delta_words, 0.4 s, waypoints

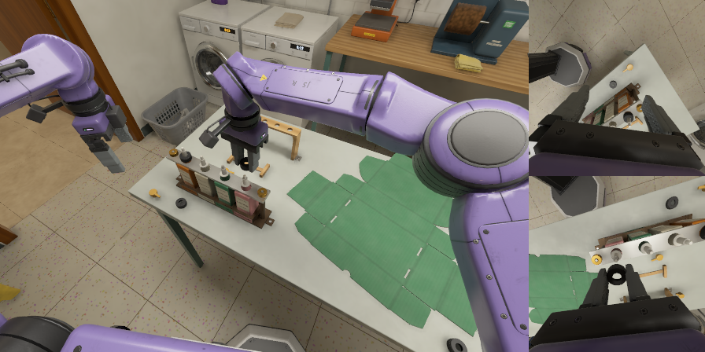R -44 420 380, 0 100 -1, -84 0 54, 32. L -343 393 389, 0 100 0, -18 0 98, 93. Base. Camera 649, 0 78 62, 100 0 0

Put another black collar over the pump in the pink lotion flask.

R left 7 down 24 near 8 tipaway 0 close 10 L right 0 B500500500
